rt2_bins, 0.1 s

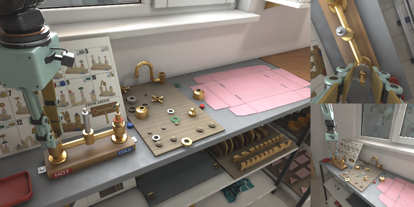R 615 619 899, 0 0 -100, -87 50 0, 37. Camera 109 617 1303, 71 -42 -56, -48 -87 5

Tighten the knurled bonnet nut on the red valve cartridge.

0 128 128 128 128 128 127 215
